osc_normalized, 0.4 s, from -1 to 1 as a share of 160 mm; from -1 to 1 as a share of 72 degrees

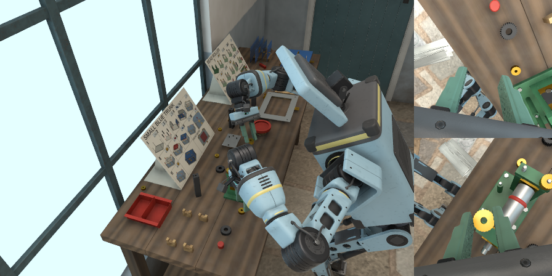R 440 92 229, -37 38 -85, 70 71 1, 26. L 379 401 201, -1 0 -100, 72 -69 -1, 42. Base. Camera 159 1113 1083, 33 -71 -62, -93 -37 -7

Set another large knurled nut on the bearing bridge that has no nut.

[0.021, -0.101, -0.196, -0.015, -0.015, 0.487, 0.71, 0.000, 0.000, 0.000, 0.000, 0.000, 0.000, 0.24, 0.000, 0.000, 0.000]
